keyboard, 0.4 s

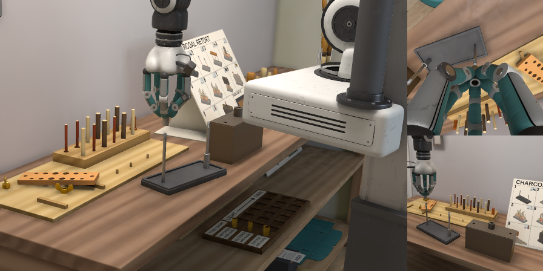R -63 394 1478, 0 100 0, -92 0 40, 8, tips 0 -14 146, 13 -4 146, 8 9 146, -7 9 147, -11 -4 146. Base. Camera 580, 2 29 96, 100 -6 0

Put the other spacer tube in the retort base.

> f31 w1 x8
